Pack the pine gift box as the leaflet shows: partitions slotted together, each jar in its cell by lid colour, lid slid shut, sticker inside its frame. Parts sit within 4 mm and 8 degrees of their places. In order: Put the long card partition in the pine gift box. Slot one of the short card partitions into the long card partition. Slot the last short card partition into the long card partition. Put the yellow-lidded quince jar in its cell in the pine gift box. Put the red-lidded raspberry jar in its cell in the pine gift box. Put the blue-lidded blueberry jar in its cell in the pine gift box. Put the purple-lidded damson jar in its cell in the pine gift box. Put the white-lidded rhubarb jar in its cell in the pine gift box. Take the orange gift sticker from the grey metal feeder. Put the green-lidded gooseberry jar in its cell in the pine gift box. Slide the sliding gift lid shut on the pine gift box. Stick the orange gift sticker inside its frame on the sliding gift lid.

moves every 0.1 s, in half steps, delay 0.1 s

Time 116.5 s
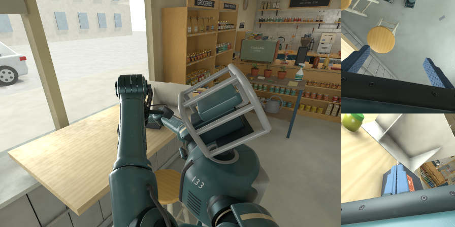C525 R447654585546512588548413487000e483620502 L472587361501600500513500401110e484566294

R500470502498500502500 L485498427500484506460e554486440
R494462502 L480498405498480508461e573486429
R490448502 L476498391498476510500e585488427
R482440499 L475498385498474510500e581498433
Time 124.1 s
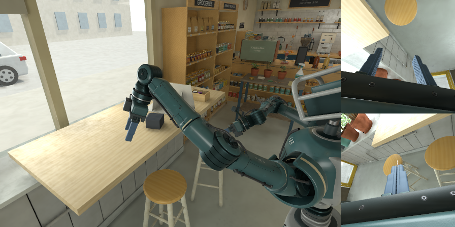C525 R550627460412547502526544586000e649610513 L458585399460591492519500402062e526575360

B500499496
B508499494
B517497487
B525495479
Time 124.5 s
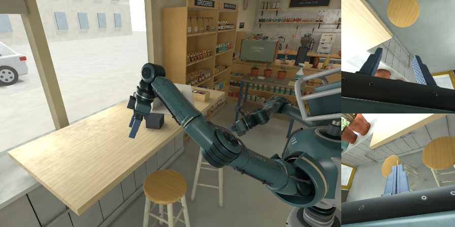C525 R553627462412547505528544585000e653610514 L459585404460591494516500401062e526575364

B533494473
B541493467
B548492461
B553491457
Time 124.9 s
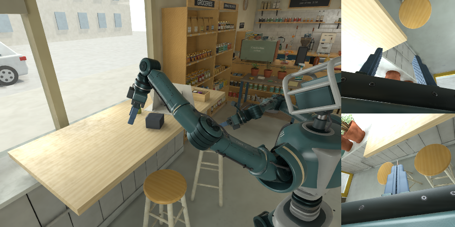C525 R552627482413547512535544583000e656610526 L454584432460591497508500400062e518575386

B559489453
B562488449
B565487447
B567487446
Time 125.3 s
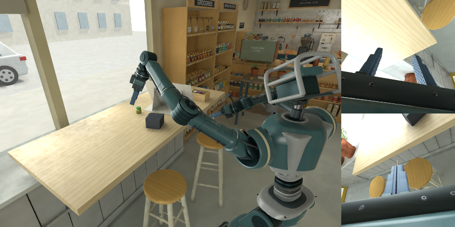C525 R554628518415547524546544577000e663610546 L450585482460592502494500400062e507575427

B567487445
B567487445
B565487447
B563488449
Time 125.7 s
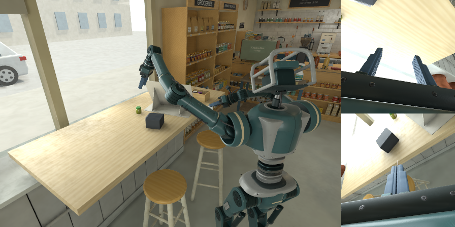C525 R563628560421547538559544568000e676610568 L454585542461592509477500403062e501575478

B558489453
B554490456
B548491461
B543493465
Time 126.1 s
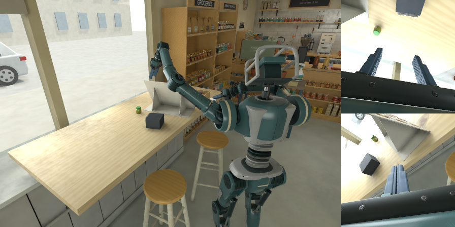C525 R577628594427547549568544559000e690610586 L467585593462592515463500407062e504575523

B535494471
B528496477
B519497485
B510498492
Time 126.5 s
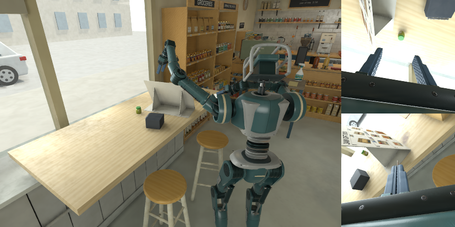C525 R588628615432547556573544552000e700610596 L479585624464591518455500411062e509575550

hold
hold
hold
hold
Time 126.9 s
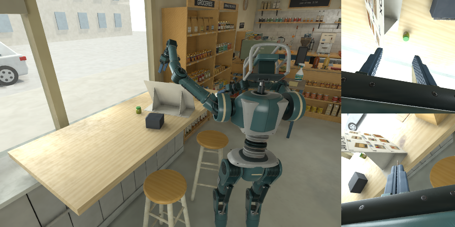C525 R590627617433547557574544551000e701610598 L481585627464591519453500411062e510575554

hold
hold
hold
hold
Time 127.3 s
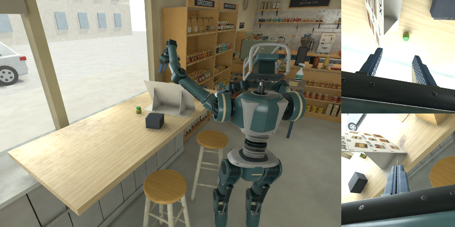C525 R590628617433547557574544551000e701610598 L481585628464591519453500412062e510575554

B508502503
B521505508
B531507512
B529506511
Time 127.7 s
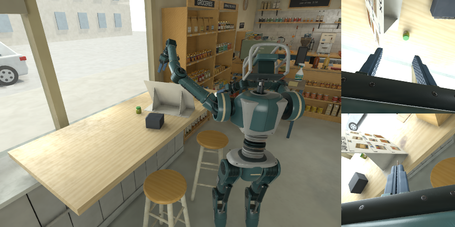C525 R589627620432547556573544552000e699610603 L479584629464591519454500411062e508575557

B519504507
hold
hold
hold
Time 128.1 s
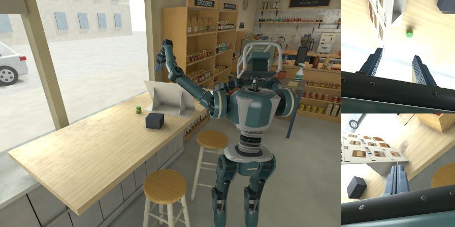C525 R584628629431548554572544553000e695610613 L474585636464592517456500410062e505575563

hold
hold
hold
hold
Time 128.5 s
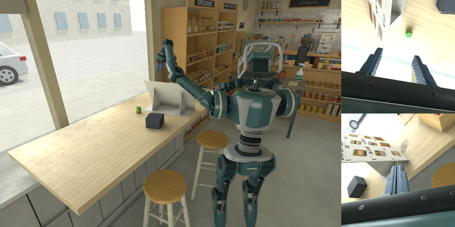C525 R584628628431547554572544553000e696610612 L474585635464591518456500410062e505575562

hold
hold
L491502486
L477504465500502500500
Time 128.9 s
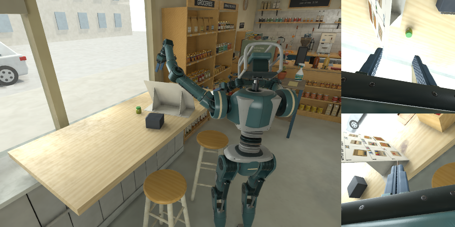C525 R584628628431547554572544553000e696610612 L474585635464591518456500410062e505575562

L458520448500504500500
L444542444500504500500
L438570456500504500500
L439590472500504500500
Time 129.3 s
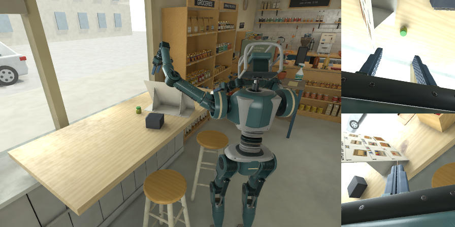C525 R584627628431547554572544554000e696610612 L466589625464591519454500411062e498581553

L444600488500504500500
L448604500
L454604508500502500500
L457606514500502500500
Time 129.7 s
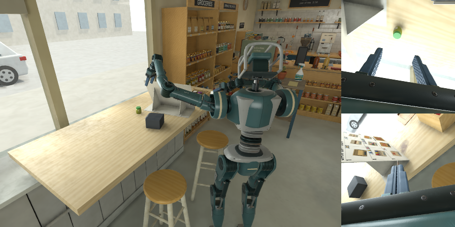C525 R584628628431547554572544553000e696610612 L453611621465591520452500412062e491596546

L459608518500502500500
L463606521500502500500
L467600523500502500500
L469590523e499526518
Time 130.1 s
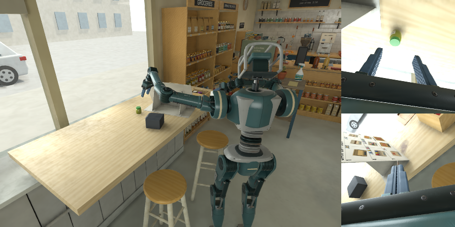C525 R584628628431547554572544553000e696610612 L444634625465592520451500413062e489604546

L477568519502502500500e499520518
L483552513
L494524510
hold
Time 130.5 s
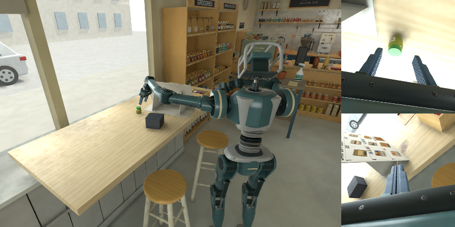C525 R584628628431547554572544553000e696610612 L439651629465592520449500414062e489607549

hold
hold
L488510508
L473522517500502502500
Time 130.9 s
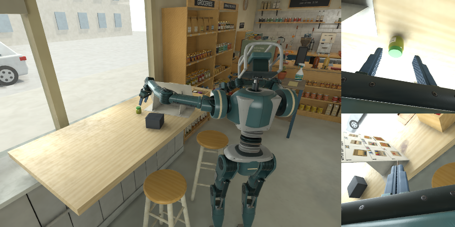C525 R584628628431547554572544554000e696610612 L438651630465591521449501414062e489608549

L463536525
L461544526
L471544519
L484538509
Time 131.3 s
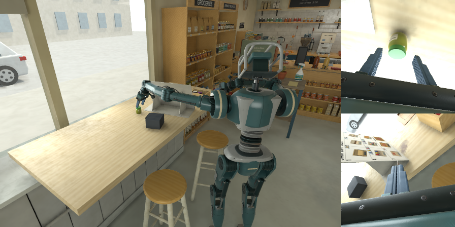C525 R584628628431547554572544553000e696610612 L431660635465591521449500414062e492607559

L494522504
hold
hold
hold
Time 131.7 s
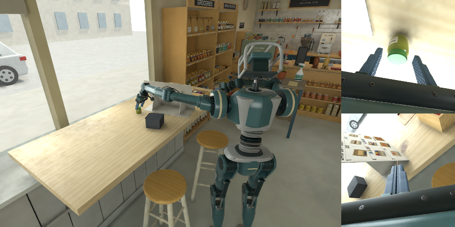C525 R584628628431547554572544553000e696610612 L430664635465591521449500414062e493609563

L500500498500500500460
L500500498500500500460
L500500500500500500460
L500500500500500500460
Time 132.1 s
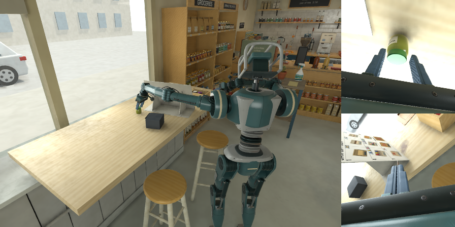C525 R584628628431547554572544553000e696610612 L430664635465591521449500414045e493609562

L500500500500500500460
hold
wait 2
L500480500
L500456498
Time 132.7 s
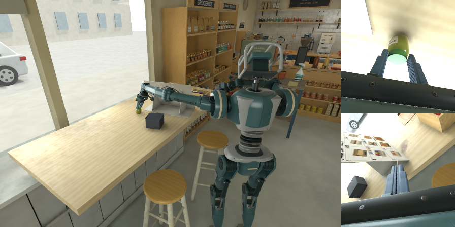C525 R584628628431547554572544553000e696610612 L430664635465591521449500414039e493609562

L508428492500500500500
L519406483
L527394475
L531392469e491470466
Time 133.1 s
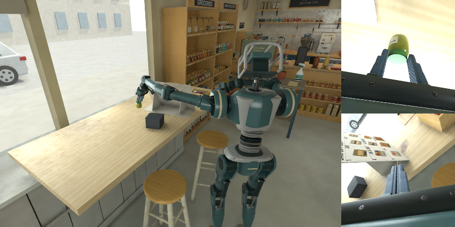C525 R584628628431547554572544554000e696610612 L432646633465591521449500414039e492605559

L533388467
L533390465
L533390467
L535388469
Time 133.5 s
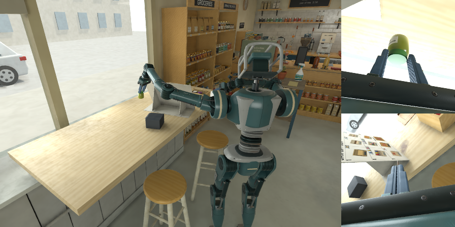C525 R584628628431547554572544553000e696610612 L439622625464591521449500414039e491600551

L539390472
L545388476
L555394486e522442513
L566400499e529438515
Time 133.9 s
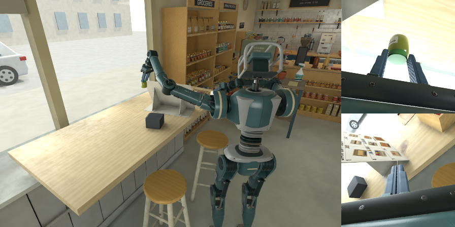C525 R584628628431547554572544553000e696610612 L448597619464591521449500414039e493592551

L580410513
L589428528
L592450544
L586472551
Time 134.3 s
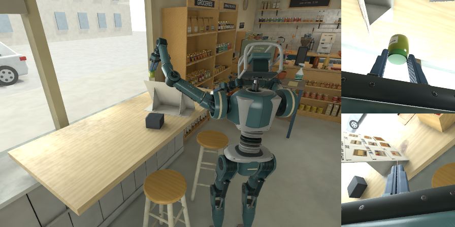C525 R584628628431547554572544553000e696610612 L466580623464591521449500414039e500580555

L566490545
L545498530
L521500515
hold
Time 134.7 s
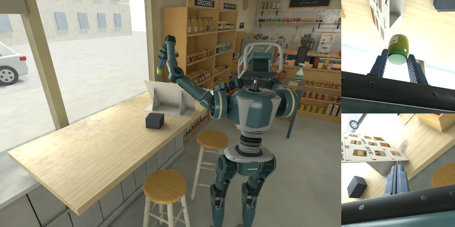C525 R584628628431547554572544553000e696610612 L479578632464591521449499414039e505575562

hold
hold
B500499497
B499495489
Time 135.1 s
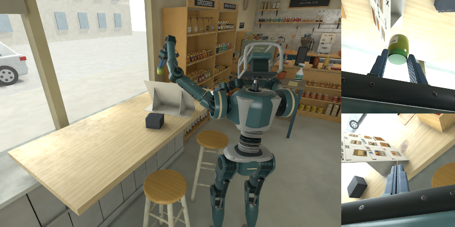C525 R584628628431547554572544553000e696610612 L479578632464591521449500414039e505575562

L502498500 B497489477
B496483464
B495478453
B493474443
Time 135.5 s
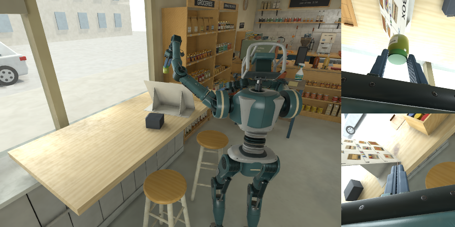C525 R598628630436547560576544547000e705610607 L494578643467591524442500419039e512575569

B492472436
B491469430
B491467427
B491466424
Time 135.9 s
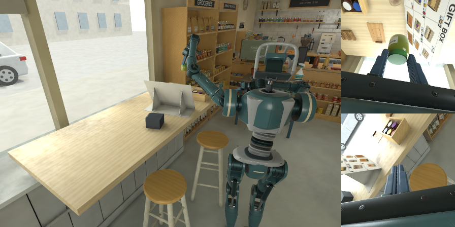C525 R633628629449547572584544531000e732610586 L534578662472591530427500432039e536575586

B491466424
B491468428
B491469432
B492472437
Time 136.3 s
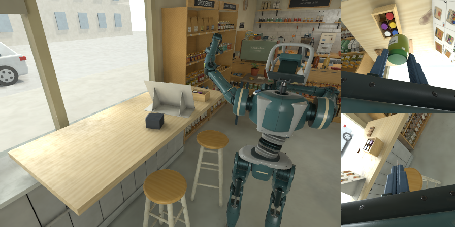C525 R672628619466547581589544511000e759610554 L583578674479591535413499450039e567575599

B494476446
B495480456
B497485467
B498490478
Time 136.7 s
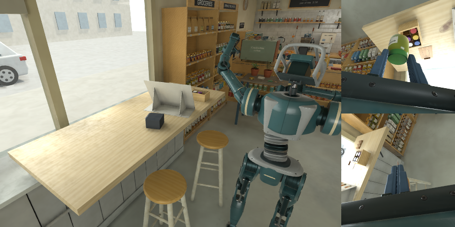C525 R697628608479547586590544497000e773610528 L617578676485591538407499464039e592575604

hold
B501499501
B504498506
B508496508
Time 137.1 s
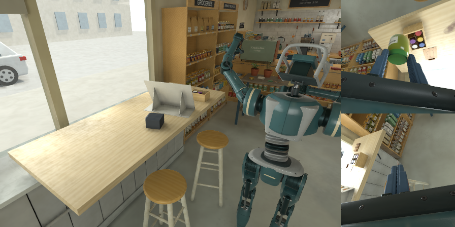C525 R700628606481547586590544495000e776610522 L622578676486591539406500466039e597575605

B512493512
B516491516
B519490520
B522489523
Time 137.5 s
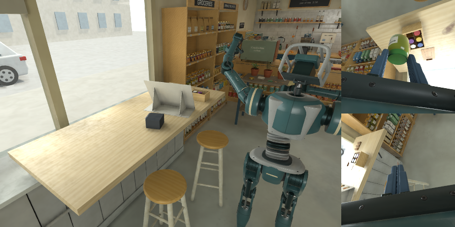C525 R702627610478547585590544499000e780610528 L621578676484591538407500462039e599575605

B525487526
B529485531
B532484534
B535482537
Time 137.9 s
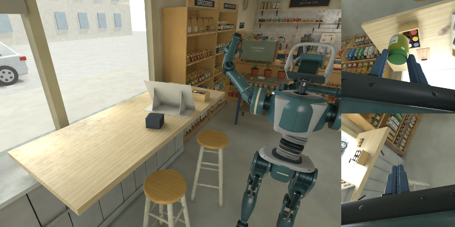C525 R704627619471547583590544507000e788610543 L617578678481591537411500455039e601575605

B538481539
B541479544
B544478546
B546477548
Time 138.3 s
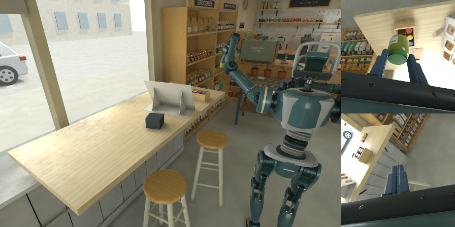C525 R706628632460547579588544518000e799610567 L612578679477591534417500444039e606575605

B549476551
B551475554
B554474557
B556473559
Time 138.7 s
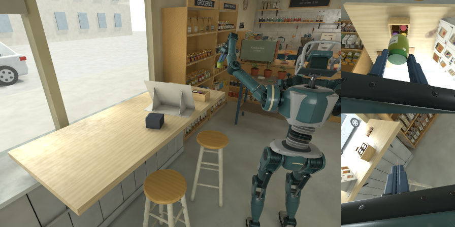C525 R706627648448547571584544532000e808610598 L606578680471591530428500431039e611575606

B558473560
B561472563
B562471565
B562470565
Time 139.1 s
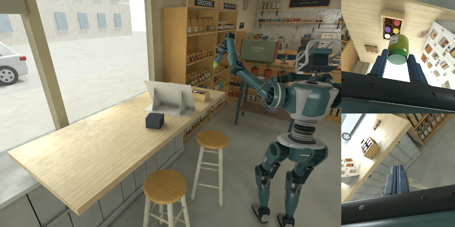C525 R702628668436547560576544547000e812610637 L598578680466591524442500419039e617575608

B564469567
B566469568
B566469568
B566469569
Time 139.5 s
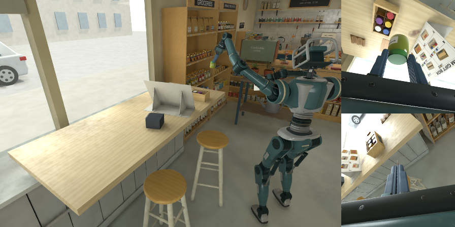C525 R695628688425547546565544562000e808610680 L590578679462591516460500408039e624575612

B568468571
B568468570
B568469570
B568469571
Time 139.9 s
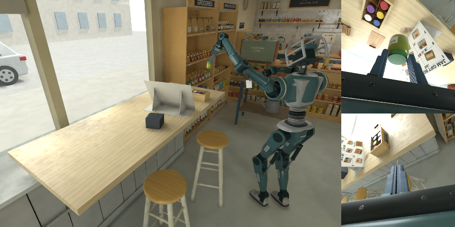C525 R683628707417547528550544574000e795610723 L582578676459591508480500402039e629575617

B568468571
B566468569
B566469569
B565470568
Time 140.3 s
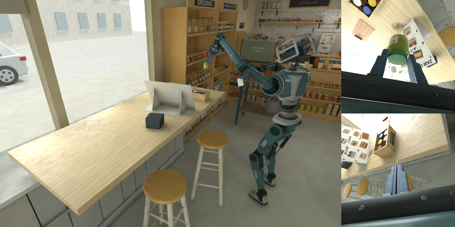C525 R666628722412547510533544583000e773610763 L575578670459591499502500400039e634575624

B566469568
B563470565
B561471564
B559472562
